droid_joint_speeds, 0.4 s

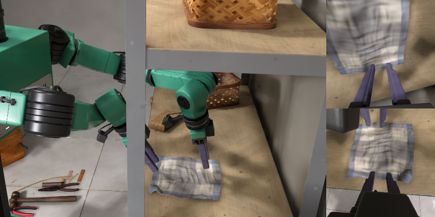R joints 95 2 -118 108 50 -58 111, 414 160 636, 42 28 -86, 27 -95 -17, 26. L joints 59 37 -51 74 -136 96 -141, 548 227 639, 18 22 -96, -27 95 17, 26. Torso joints 511. Camera 768 -787 1312, -30 85 -44, 94 34 3

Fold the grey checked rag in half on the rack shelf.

[-0.03, -0.44, -0.08, -0.43, 0.28, -0.12, -0.15, 0.67, -0.10, -0.07, 0.13, -0.30, 0.12, -0.33, -0.15, 0.67, 0.001]
